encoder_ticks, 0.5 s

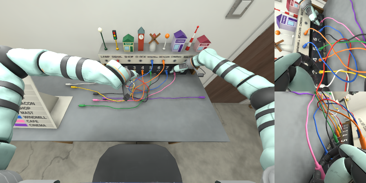R joints 65 58 -54 69 129 -65 -69, 628 -258 33, 35 0 -94, 0 100 0, 1, tips 16 30 90, 16 49 91, 5 37 53. L joints 95 49 -81 126 71 -91 78, 480 46 127, 31 29 -91, -70 72 0, 23, tips 14 -15 90, 14 -64 91, 5 -37 63. Torso joints 195. Base. Head 0 46. Camera 168 0 501, 55 0 -83, 0 -100 0
2786,2711,1434,2836,3511,1306,1258,1,16,30,90,16,49,91,5,37,53,3130,2611,1131,3476,2855,1013,2933,23,14,-15,90,14,-64,91,5,-37,63,195,0,0,2048,2050,2568

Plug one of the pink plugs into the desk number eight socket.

2799,2686,1437,2785,3520,1287,1240,0,17,46,80,19,33,81,5,37,53,3128,2610,1132,3471,2854,1016,2928,23,15,-16,91,13,-65,91,5,-37,63,195,0,0,2048,2052,2567
